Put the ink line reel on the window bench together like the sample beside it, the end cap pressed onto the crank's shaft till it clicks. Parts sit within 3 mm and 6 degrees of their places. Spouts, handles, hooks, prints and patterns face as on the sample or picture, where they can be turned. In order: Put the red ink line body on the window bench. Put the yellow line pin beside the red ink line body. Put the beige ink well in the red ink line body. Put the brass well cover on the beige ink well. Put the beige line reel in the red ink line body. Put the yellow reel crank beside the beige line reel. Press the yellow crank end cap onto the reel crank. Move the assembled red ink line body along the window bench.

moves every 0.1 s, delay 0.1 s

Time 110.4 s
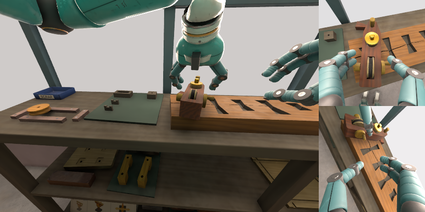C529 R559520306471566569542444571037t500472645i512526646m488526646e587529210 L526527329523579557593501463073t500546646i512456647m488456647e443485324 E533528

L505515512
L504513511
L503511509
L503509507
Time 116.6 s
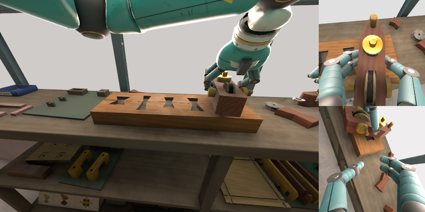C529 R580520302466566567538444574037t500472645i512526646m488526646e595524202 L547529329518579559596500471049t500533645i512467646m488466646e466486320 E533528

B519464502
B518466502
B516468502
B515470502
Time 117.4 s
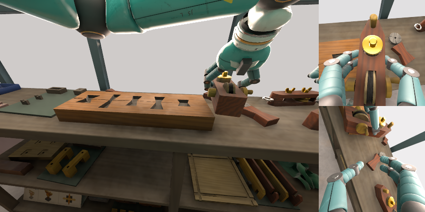C529 R580520302466566567538444574037t500472645i512526646m488526646e597524202 L547529329518579559596500471049t500533645i512467646m488466646e467486320 E533528

B509483501
B507486501
B505490501
B503493501
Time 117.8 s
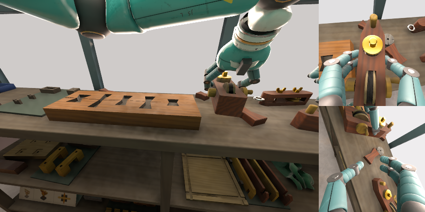C529 R580520302466566567538444574037t500472645i512526646m488526646e596524202 L547529329518579559596500471049t500533645i512467646m488466646e466486320 E533528

hold
hold
hold
hold
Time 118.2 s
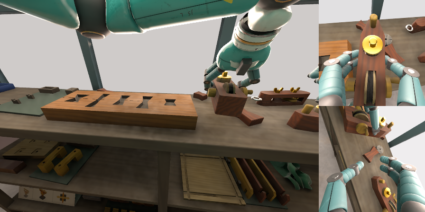C529 R580520302466566567538444574037t500472645i512526646m488526646e595524202 L547529329518579559596500471049t500533645i512467646m488466646e466486320 E533528

hold
hold
R501505501 L501505501
R502510501 L503513503500499500500
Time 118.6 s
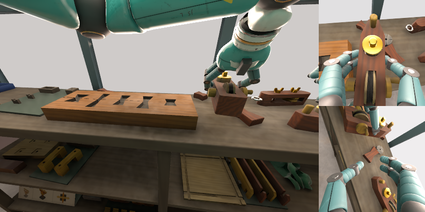C529 R580520302466566567538444574037t500472645i512526646m488526646e595525202 L547529329518579559596500471049t500533645i512467646m488466646e466487320 E533528

R502514502500499500500 L503520503
R503515502 L503521502500499500500
R503515502 L502521500
R502514502500499500500 L501520500
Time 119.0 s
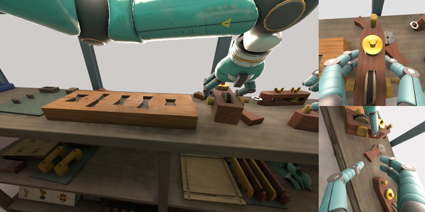C529 R581526303466566567537444574037t500472645i512526646m488526646e594527201 L548538330517579559596500472049t500533645i512467646m488466646e467491318 E533528

R502513502 L500518500
R502512502 L499517499
R501507501 L500511499
L500506499
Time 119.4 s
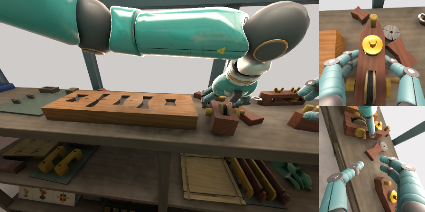C529 R582531304465566566536445575037t500472645i512526646m488526646e593528200 L549546330517579559596500472049t500533645i512467646m488466647e466495317 E533528

L500502500
L499501500
hold
hold
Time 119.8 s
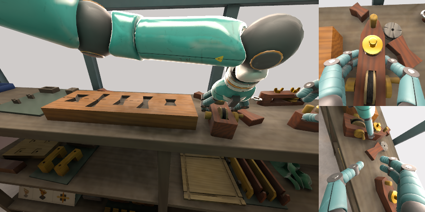C529 R582531304465566566536444575037t500472645i512526646m488526646e593528200 L549548330517579559596500472049t500533645i512467646m488466646e466496317 E533528

Lt500471491i500525493m500526493
hold
hold
L500500499
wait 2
L500502500t500484496i500513497m500513497
Lt500499500i500500501m500500501
Lt500502500i500499500m500499500
Lt500502500i500498500m500498500
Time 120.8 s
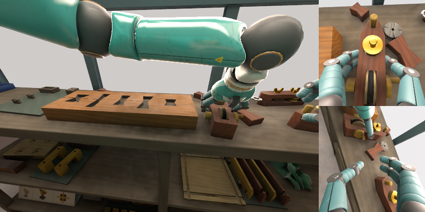C529 R582531304465566566536444575037t500472645i512526646m488526646e593528200 L549548330517579559596500472053t500535645i512465647m488465647e466496317 E533528

Lt500503500i500497500m500497500
Lt500508500i500492500m500493500
Li500494500m500494500
Lt500505500
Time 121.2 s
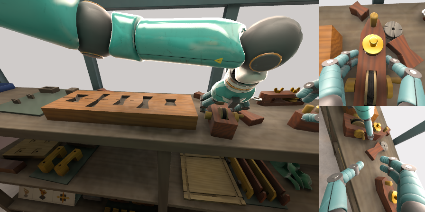C529 R582531304465566566536444575037t500472645i512526646m488526646e593528200 L549548330517579559596500472063t500540645i512460647m488461647e466496317 E533528

hold
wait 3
L499493497
L498485493
L497477489
